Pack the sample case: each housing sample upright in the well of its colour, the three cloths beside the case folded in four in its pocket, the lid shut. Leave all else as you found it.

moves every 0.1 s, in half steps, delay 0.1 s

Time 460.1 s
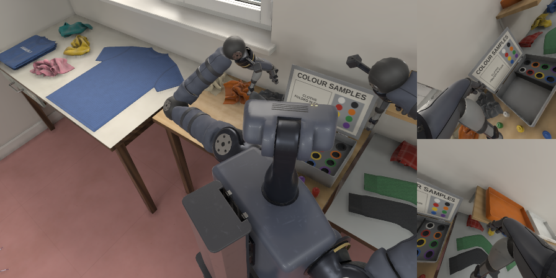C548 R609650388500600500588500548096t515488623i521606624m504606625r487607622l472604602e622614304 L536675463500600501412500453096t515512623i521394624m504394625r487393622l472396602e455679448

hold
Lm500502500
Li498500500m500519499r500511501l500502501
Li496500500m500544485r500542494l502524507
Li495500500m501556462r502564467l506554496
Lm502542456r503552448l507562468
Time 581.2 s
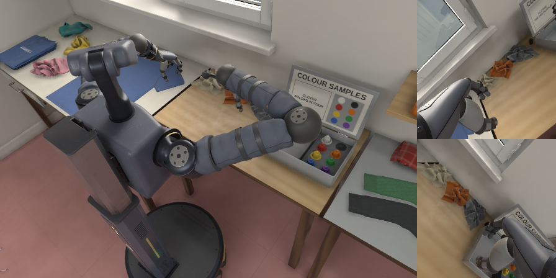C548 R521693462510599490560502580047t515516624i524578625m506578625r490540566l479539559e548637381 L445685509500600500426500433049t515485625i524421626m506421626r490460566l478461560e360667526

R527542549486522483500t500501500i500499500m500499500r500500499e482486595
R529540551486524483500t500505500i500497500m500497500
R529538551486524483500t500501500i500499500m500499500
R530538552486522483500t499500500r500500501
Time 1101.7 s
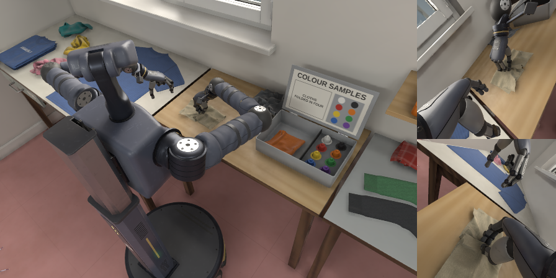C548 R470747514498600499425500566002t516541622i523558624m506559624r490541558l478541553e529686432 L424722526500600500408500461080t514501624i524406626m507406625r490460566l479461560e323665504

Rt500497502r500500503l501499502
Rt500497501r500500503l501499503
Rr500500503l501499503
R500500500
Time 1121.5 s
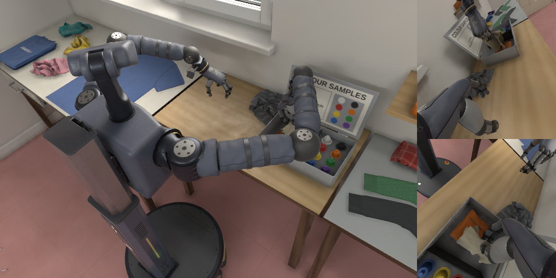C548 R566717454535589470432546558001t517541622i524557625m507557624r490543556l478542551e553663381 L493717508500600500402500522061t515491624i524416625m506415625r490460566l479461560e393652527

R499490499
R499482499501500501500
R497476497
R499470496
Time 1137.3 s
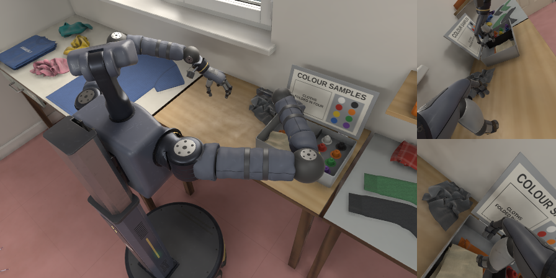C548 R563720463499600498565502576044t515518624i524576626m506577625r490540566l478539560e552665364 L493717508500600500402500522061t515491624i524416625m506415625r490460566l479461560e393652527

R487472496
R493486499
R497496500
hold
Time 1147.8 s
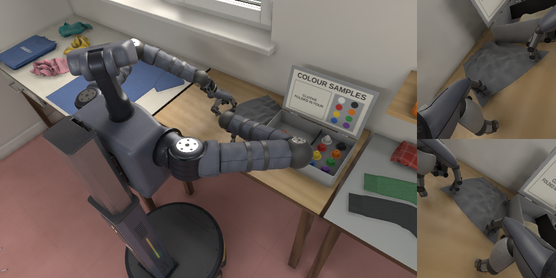C548 R513745462486599502578510561060t515509624i524584626m506585625r490540566l478539560e552679386 L497746508493599487404490475061t515491624i524416625m506415625r490460566l479461560e407660525

R493502501499494501500 L483502500499494501500e484498504
R492502503499494501500 L482502502499494501500
R490502504500494500500 L480502500499494501500
R489502503500494500500m501500500 L476502499501492501500
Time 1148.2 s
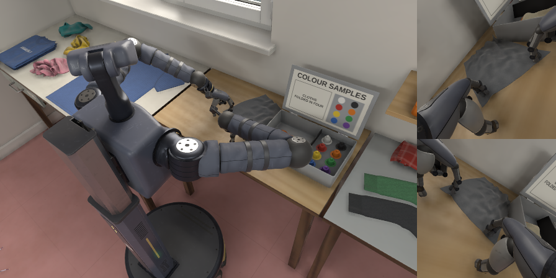C548 R512745463486599501576510564060t515509624i524584626m506585626r490540566l478539560e552679386 L494745508494599487405490471061t515491624i524416625m507414626r490460566l479461560e405659526

R489502503499494501500 L476502499501492501500m499502500
R489502503499494501500 L475502500499492501500
R490502504501494501500 L473502499499490501500
R490502504501492501500 L473502499499490501500
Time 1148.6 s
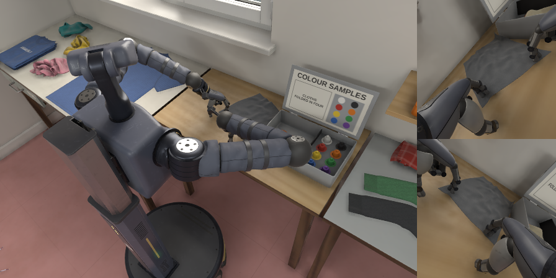C548 R509745463486599500573510567060t515509624i524584626m506584625r490540566l478539560e552679388 L489746508495599487407490466061t515491624i524416625m506415625r490460566l479461560e400659527

R489502503500492500500 L472504497499490501500
R487502504499492501500 L472504497500490500500
R486502506499492501500 L470504499501490501500
R486502509500492500500 L469502497500490503500m500501500
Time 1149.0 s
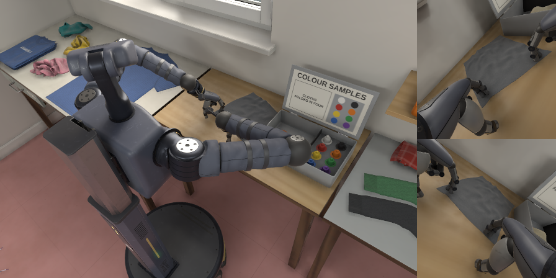C548 R507746464485599500569510572060t515509624i524584626m506584625r490540566l478539560e552679389 L483746507496599487410491458061t515491624i524416625m506416625r490460566l479461560e394660528

R486502509500492500500 L470502496499490501500e477498503
R487502507499492501500 L470504496499490501500e482498502
R487502507499494501500m500501500 L472502497499490501500
R487502507500494500500 L472502497499490501500
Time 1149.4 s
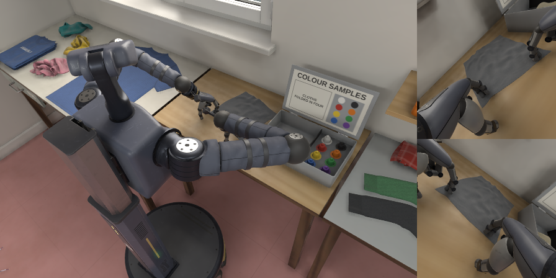C548 R504746466486599499565510575059t515509624i524584626m506584625r490540566l478539560e551679391 L477746506496599486413490453060t515491624i524416625m506416625r490460566l479461560e390660529

R487502507500492500500 L473502496500490500500
R487500507500492500500 L473502496501490501500
R487500507499492501500 L473502496500490503500m500500501
R487502507499492501500 L474502495499490501500
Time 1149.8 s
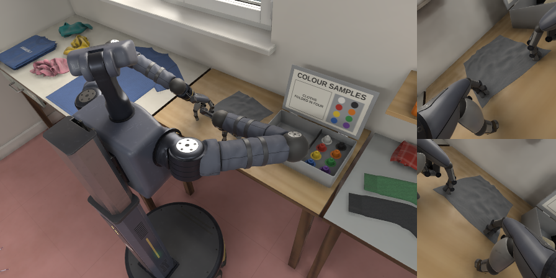C548 R501746467486599498561510578060t515509624i524584626m506584625r490540566l478539560e551680393 L472746506497599486416490446060t515491624i524416625m506416625r490460566l479461560e385661529

R487502507500494500500 L476502496500490500500
R487502507500494500500 L476504496500492500500
R489502506500494500500 L479504496499492501500
R492500506500494500500 L479504496499492501500
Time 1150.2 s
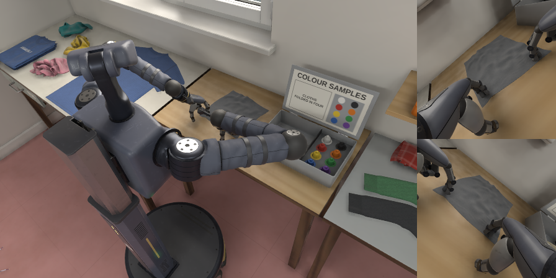C548 R499746468486599497557510581060t515509624i524584626m506584625r490540566l478539560e550680395 L467745505499599486420491441061t515491624i524416625m507415626r490460566l479461560e381662529

R492502506500494500500e499494510 L480504497499492501500
R492500506 L483504497499494501500m500501500
R492500506499496501500 L484504496499494501500
R493502504500496503500m500500501 L486504497499494501500
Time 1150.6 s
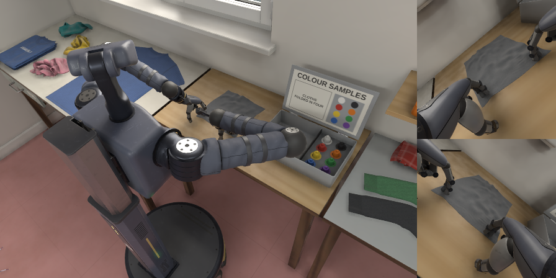C548 R497746469486599497554510583060t515509624i524584626m506584625r490540566l478539560e550679397 L463745504500599486423491437061t515491624i524416625m507415626r490460566l479461560e378663529

R494502503501496501500 L489504497
R496502501500498500500 L493502499499498501500m499500500
Rm500501501
hold
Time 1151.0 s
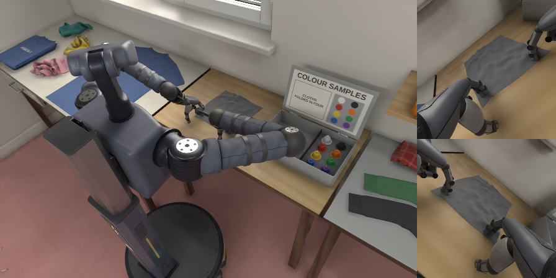C548 R496746470486599497553510585059t515509624i524584626m506584625r490540566l478539560e550679398 L461746504500599486425490435061t515491624i524416625m506416625r490460566l479461560e376664529

R500502500
hold
R500496500m500502500 L500498500
R500490500t500501500m500501500 L501490501t500499500i500501500
R503482503501502496500 L504482504503498500500t500495500i500503500m500503500l500500499
R507476507503506491500i500501500 L507476507510494499500t500489499i500505500m500505499r500500498l500500497e510480501
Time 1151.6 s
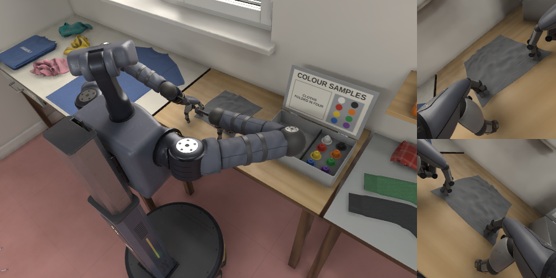C548 R496745470486599497552510584060t515509624i524584626m506585626r490540566l478539560e550679398 L461745504499599485425490435061t515491624i524416625m506415625r490460566l479461560e376663529

R517476520504508487500t500506500i500498500m500497499l501500499 L516474518516492498500t500497500i500502500m500502500r500499500l500500499
R529478531506510483500t500503500m500496500l501500500 L526478531517492497500t500491499i500506500m500505499r500499498l500500498
R534486536504508484500t500504500m500498500 L533486538514492497500t500503500i501500500m500500501r500500502l500500502
R533494535503504491500t501510499i499495499m500495499r500500498l500500498e494486517 L530494538510494499500i500501500m500501500
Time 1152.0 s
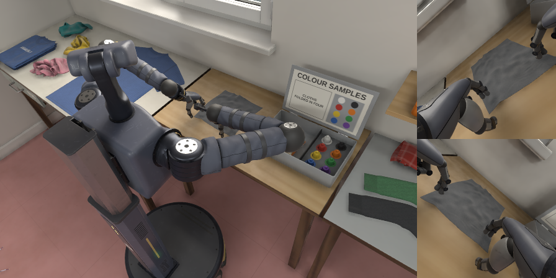C548 R500740474495600500558503582054t515513624i524582626m506582625r490540566l479539559e549677401 L464740508501600495428497430049t515484624i524420625m506419625r490460565l479461558e379660529

R533498535501502496500t500502500i500499500m500499500r500500501l499500500 L529498539i500498500
R536500535t500507499i500496499m500495499r500500499l500500499 L530500538t500501500i499500500
R537502536t499495500i501500500m500500501r500500501l500500501 L530500538
R537500539t500497500i500499500m500499500 L530500538
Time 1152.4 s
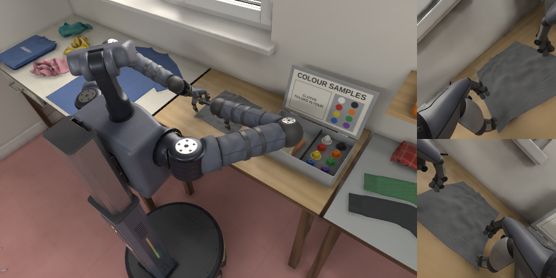C548 R507739482499600501559500580046t515518624i524580625m506579625r490540565l478539559e549675404 L471739516502600499430500428051t515486624i524420625m506420625r490460566l479461560e383660529

R536500538r500500501 L529502537t500494500i500502500m500502500r500500499l500500499e518494498
R533502535t500500501 L527502535t500498500l501500500
R530502532i500499500m500499500 L526500534t500493500i500503500m500503500l500500499
R527504529e497496509 L524504529t500501500i501501500m500501500l501500500
